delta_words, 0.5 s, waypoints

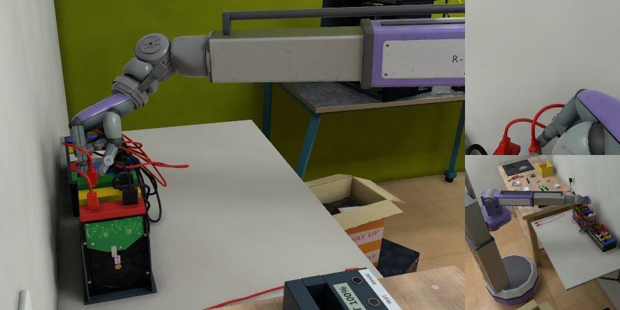R -216 399 774, 7 83 -56, -95 -12 -30, 0, tips 17 40 122, 15 65 123, 7 33 70, -8 28 63, -17 31 56. Base. Camera 604, 1 43 90, 100 -2 0

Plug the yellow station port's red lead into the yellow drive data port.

R down 13 tipleft 7t500518492i503481495m500500499r500500499l500500502 B500500500
